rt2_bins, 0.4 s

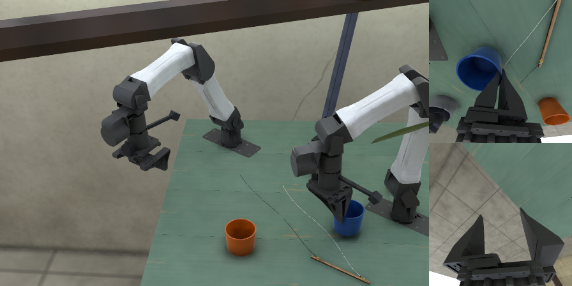R 398 -296 121, -5 1 -100, -5 100 1, 75. L 239 210 68, -4 1 -100, 98 -20 -4, 5. Camera 1321 774 1126, -61 -56 -56, -65 76 -5

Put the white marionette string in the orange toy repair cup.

0 128 128 128 128 128 128 0 126 134 116 129 129 128 179
